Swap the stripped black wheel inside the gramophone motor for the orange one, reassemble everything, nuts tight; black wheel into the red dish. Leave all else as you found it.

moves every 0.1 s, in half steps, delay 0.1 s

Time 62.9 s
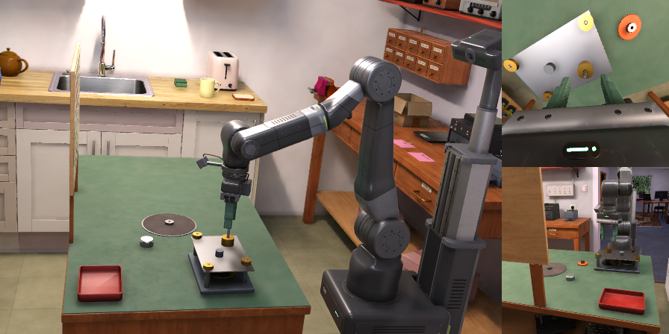C519 R503671631500600500513500599050e584569641

hold
R501512498
R501528498
R500536500
R502536501
R502536501
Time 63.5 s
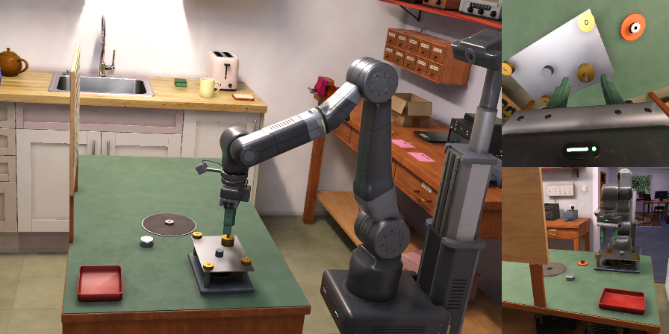C519 R502676631500600500513500599050e581570640

R502534501
R502530501
R503520500
R503508500
R502502501
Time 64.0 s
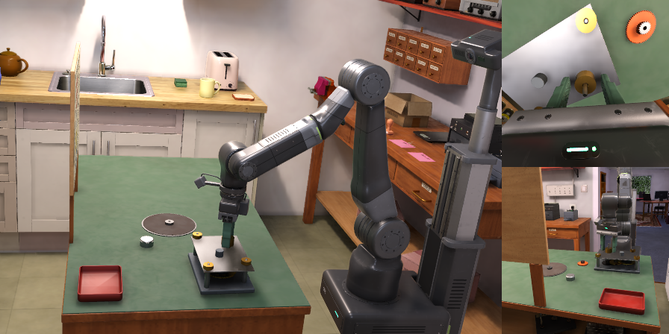C519 R503685631500600500513500599050e577571639

hold
R500498500500500500469
hold
hold
hold
hold
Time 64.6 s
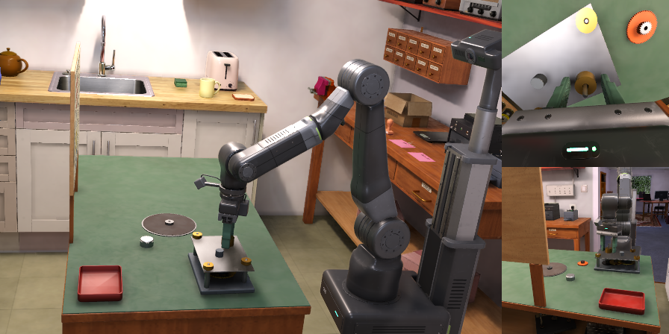C519 R502685631500600500513500599050e576571638

hold
hold
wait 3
R502484501
R502466501
R503456500
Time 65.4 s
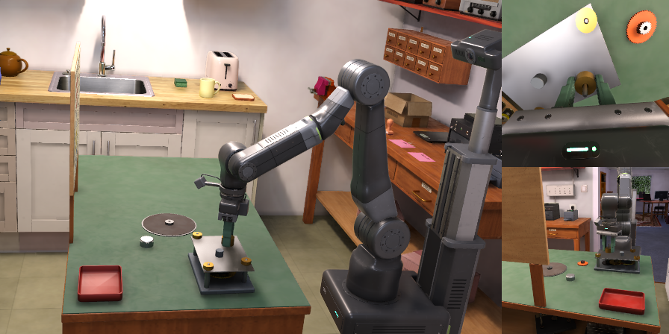C519 R502684631500600500513500599032e577571639

R503454500
R502454501
R502454501500502500500
R505458510500512500500
R508464521500524500500
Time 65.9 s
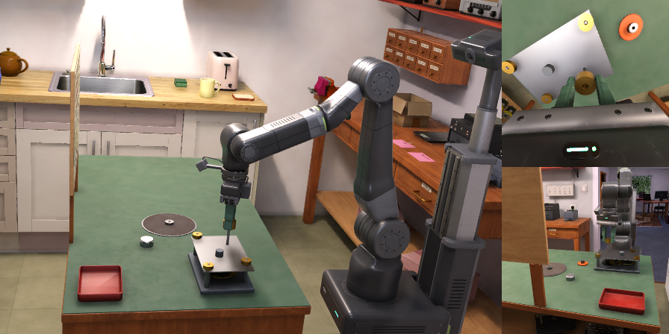C519 R503672631500600500514500599032e584569641

R514486542500544500500
R521512558500564500500
R524538569500576500500
R525554575500582500500
R523566574500582500500
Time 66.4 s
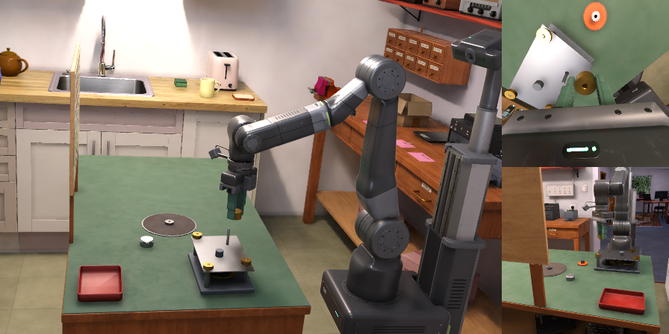C519 R507672644500600500558500581032e588568645

R524572569500576500500
R522576559500568500500
R519574551501558498500
R512564535503538500500
R507550517502520501500
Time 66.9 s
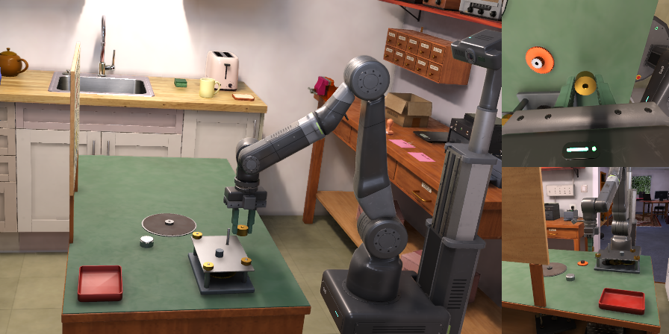C519 R512692661501600499597500525032e578570648

R503534505
R502520501500502500516
R503508500
R503502500
hold
